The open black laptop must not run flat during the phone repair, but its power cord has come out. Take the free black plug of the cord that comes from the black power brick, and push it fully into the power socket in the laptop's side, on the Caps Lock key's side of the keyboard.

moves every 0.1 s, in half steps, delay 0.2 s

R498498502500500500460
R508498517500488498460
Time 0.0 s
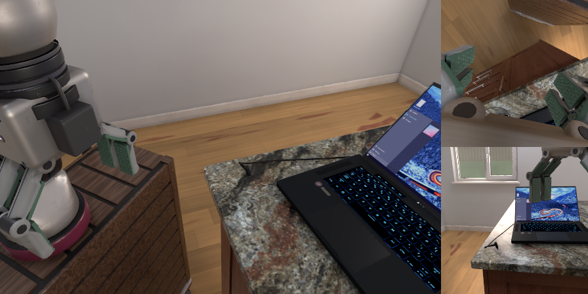C538 R462565303501600500546499589112

R526500541500468498460
R543504560500444496500
R552506569503426494463
R550506571505416492500
R548506569507410493500
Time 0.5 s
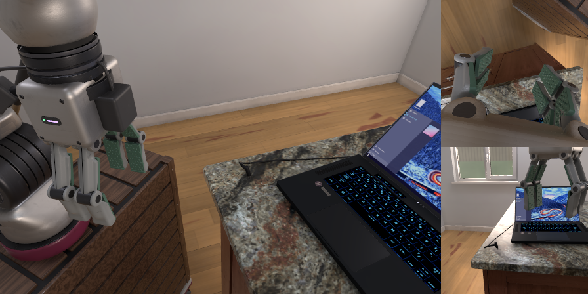C538 R469567313502600501516499599072

R544506564509410495500
R541508560509410495500
R539508556509410495500
R537506556508410497500
R537508554510410499500
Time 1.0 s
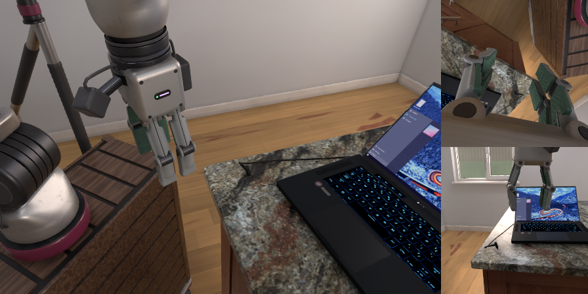C538 R482569330503600508437495578064

R537508554510410501500
R537508552510410501500
R533510551510412503500
R533510551508412503500
R535510551506412505500
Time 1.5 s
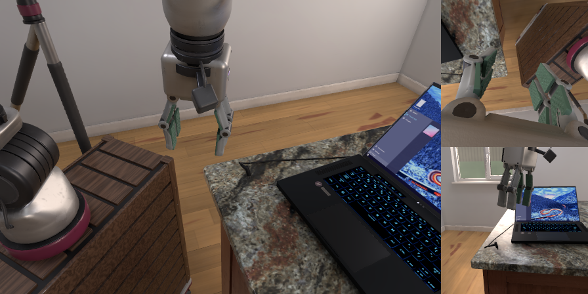C538 R493572344492599515400492504064

R535512551505412507500
R537514552505412507500
R537514552505412507500
R539516556503412506500
R543520558501412506500
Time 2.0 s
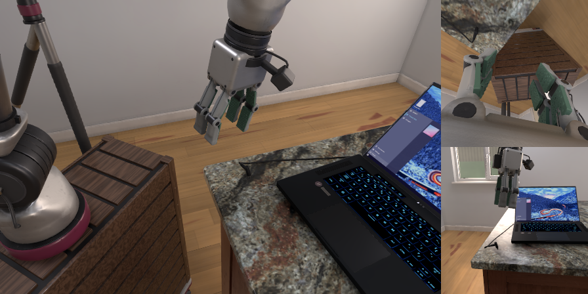C538 R503576358477597506432488427064

R546524563499412508500
R550530567499416506500
R553538573500424504500
R546542563500448502500
R534540541500478500500
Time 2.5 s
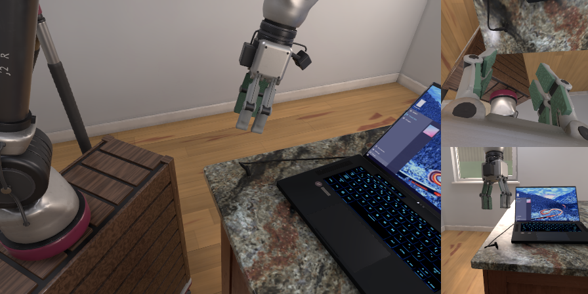C538 R516583375474595484508486401064

R518526520
R505510507
hold
hold
hold
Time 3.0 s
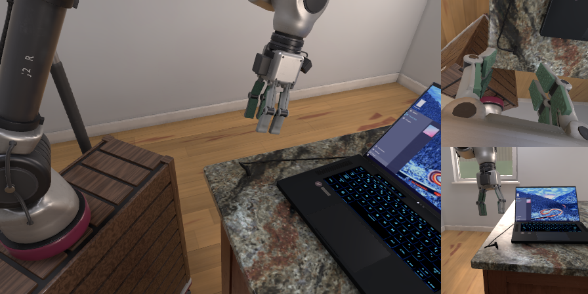C538 R523591383477595480525486404064

hold
hold
R496494498
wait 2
R496496500
hold
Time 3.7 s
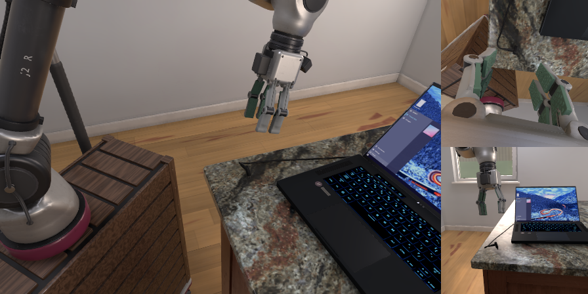C538 R523590383477595480524486404064

R496500498500500500460
R491522493
R481548488500498500500
R477568486502496498500
R479578484504496498500
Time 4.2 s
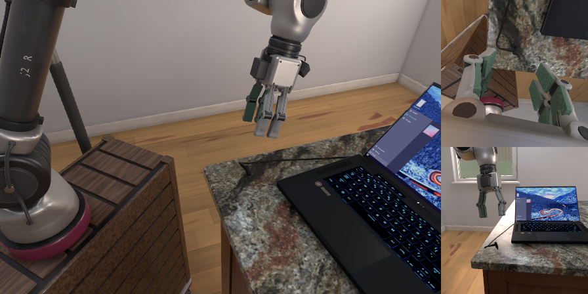C538 R522594382477595480524486404060

R487570487
R497552492
R500528498
R498506500
hold
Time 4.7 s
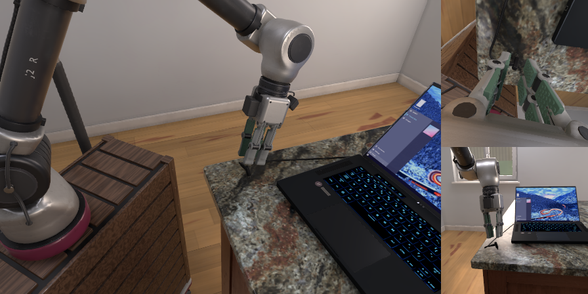C538 R519612379477595481526487404024

hold
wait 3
R498498502
hold
hold
hold
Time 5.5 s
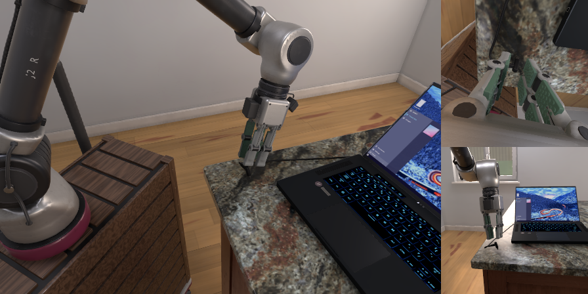C538 R519613379477596481526487404024

R500506498498498496500
R502516496495496493500
R504520496496496496500
R502518496
R502512496
R500506498
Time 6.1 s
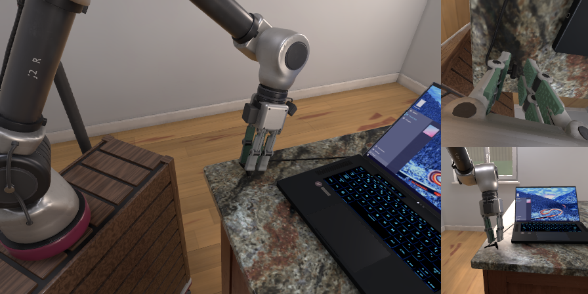C538 R520617378480596479528485405024

hold
hold
R498498500500500500476
hold
hold
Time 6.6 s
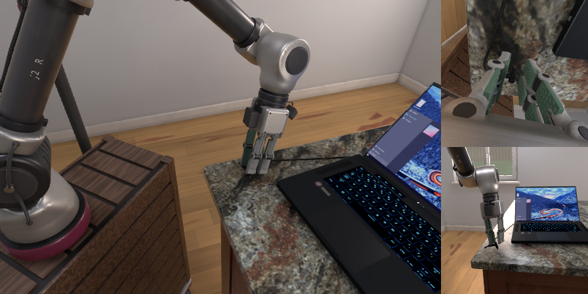C538 R520618378480596479528485405024

hold
hold
hold
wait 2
R502472500501504494500
R510444505501510488500
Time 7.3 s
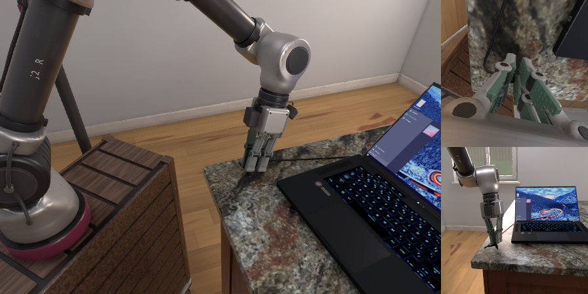C538 R520618378480596479528485405009

R521430514506524474500
R532434521508540459500
R536446527507546448500
R535460531503548446500
R533472533495548445500
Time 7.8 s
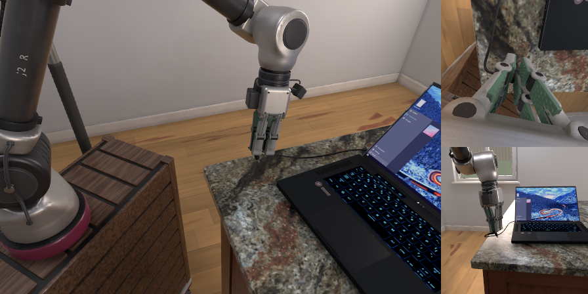C538 R525606381495599484507485401009

R533482535491548447500
R530492541485546446500
R530498543481546448500
R532504549477546450500
R534512549472548453500
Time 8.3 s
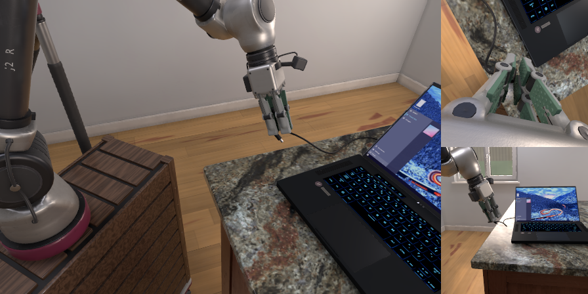C538 R535599390533590471456488411009

R535522551466548457500
R540532550461546460500
R544548542461542468500
R545560530464536477500
R533558509477522486500
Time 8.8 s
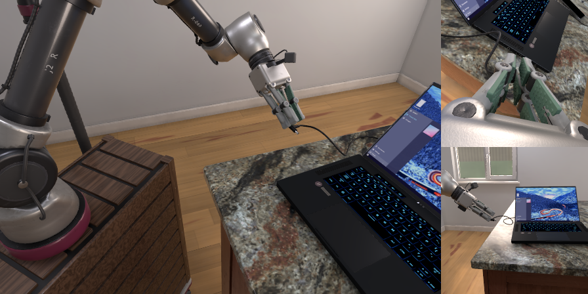C538 R545604403542560432418493443009

R519546492
R507522487
R501506494
hold
hold
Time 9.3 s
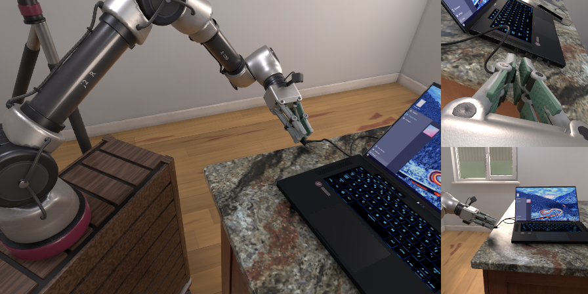C538 R553617405534543417409494459009

hold
R496496500
hold
R496496498
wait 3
R503502486
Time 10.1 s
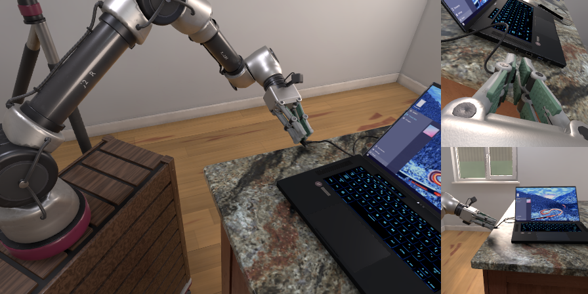C538 R553617405535543417409494459009

R511508473498498502500
R515510463498496504500
R514508461497496506500
R513504465500496504500
R509500473500496502500
R506498478
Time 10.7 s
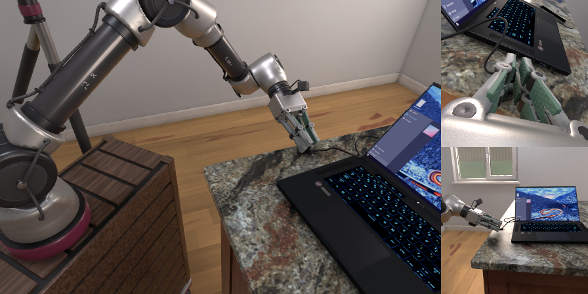C538 R556620398535543417410491457009

R503498484
R503498486
R501498488
R501498492
hold
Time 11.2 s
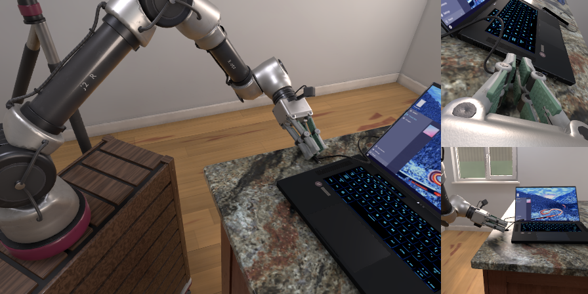C538 R559620392536543417411490456009

hold
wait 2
R498496500500500502500
hold
hold
R498498498
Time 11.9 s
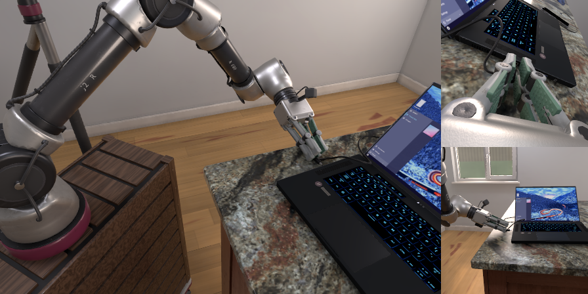C538 R559620392536543417411489456009

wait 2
R499498494
R499498488
R501498486
R501496490
R501496492
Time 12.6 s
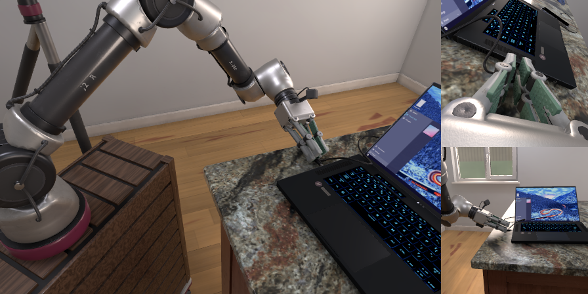C538 R559621390536543417411489456009

R501496492
R501496494
R501496494
hold
hold
R501496492
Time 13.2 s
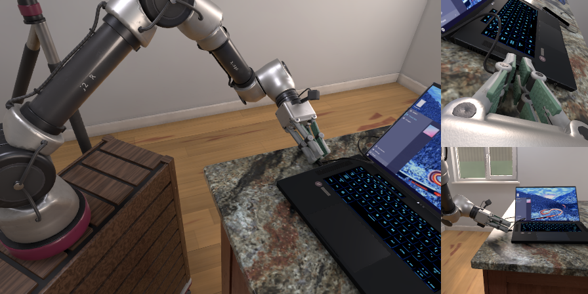C538 R560621389535544418411489456009

R503496490
R503496488
R503498486
R505498484
R506498480
hold
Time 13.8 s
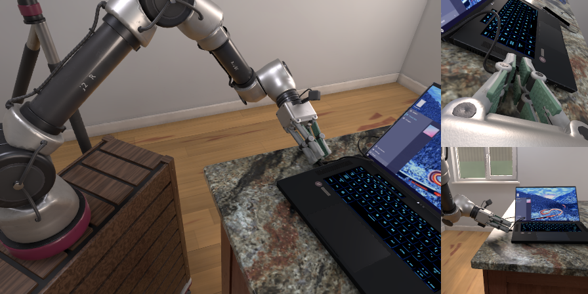C538 R560621388536544418411489456009

hold
hold
R505498486
R505498484
R506498482
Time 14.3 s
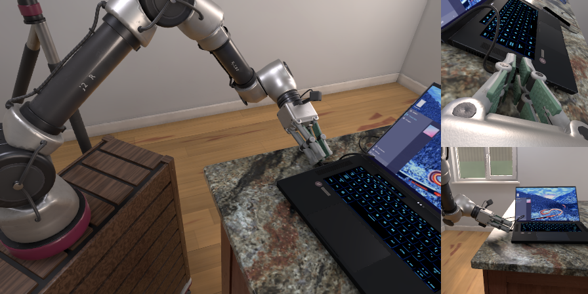C538 R560621388536545418411489456009

R503498484
R499498494
R496498502
R496498504
R495498506
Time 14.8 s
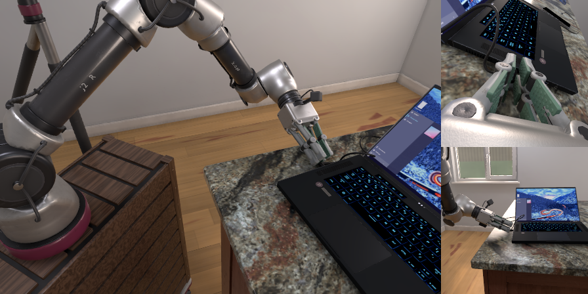C538 R561620387536544418411489456009

hold
hold
R496496502
R498496498502500500525
hold
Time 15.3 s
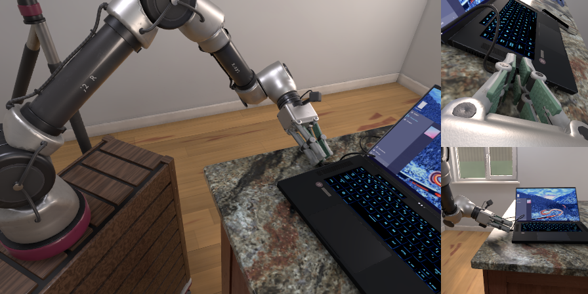C538 R561621387536543417411489456009

hold
hold
R498498500
hold
R496496502
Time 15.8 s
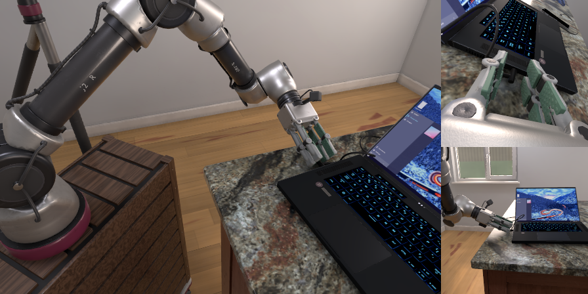C538 R561620387536543417411489456034

R488488517
R479474534500500500540
R472456546500500500540
R465442549500500500540
R462432543500500500540
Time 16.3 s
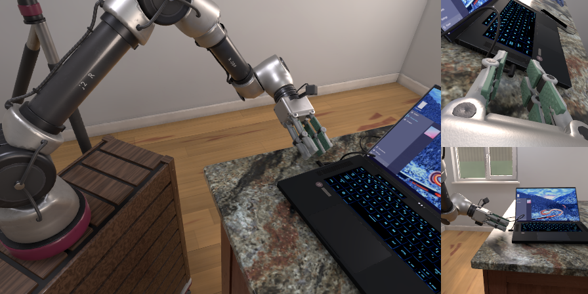C538 R559618391536543417411489456034

R463432533500500500540
R470444519500500500540
R479460510500502500524
R490476503
hold
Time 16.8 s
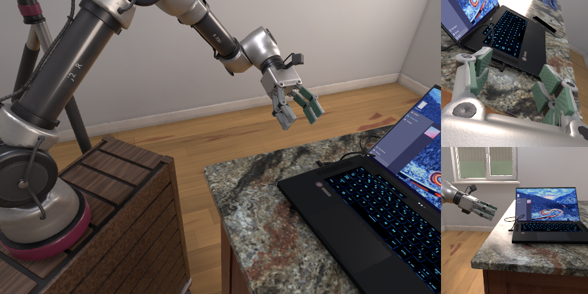C538 R550602402536544418411489455074

hold
R496498500
hold
hold
hold
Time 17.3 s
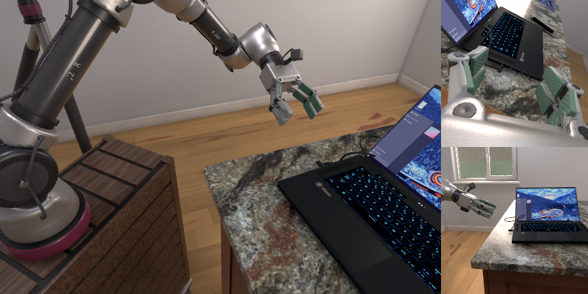C538 R549600402536543417411489456084

hold
hold
hold
hold
hold
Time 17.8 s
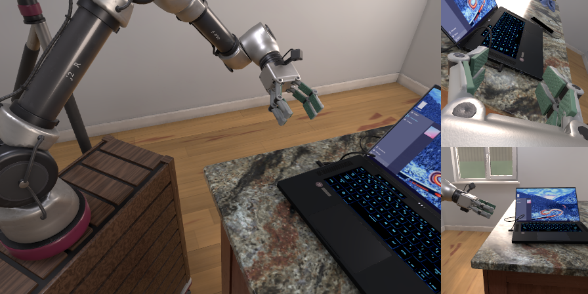C538 R549600402536543417411489456084

hold
hold
hold
hold
hold
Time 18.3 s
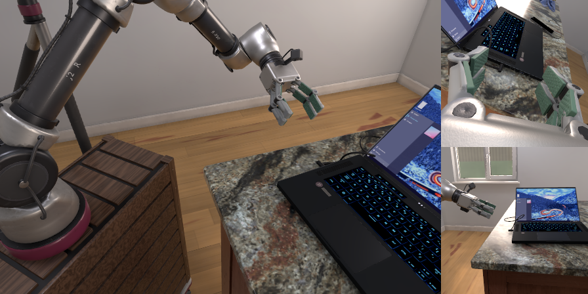C538 R549600402536543417411489456084

hold
hold
hold
hold
hold
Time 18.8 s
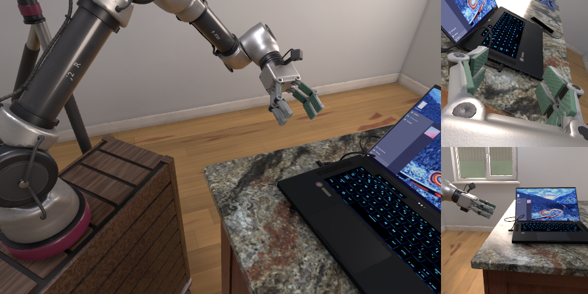C538 R549600402536543417411489456084

done
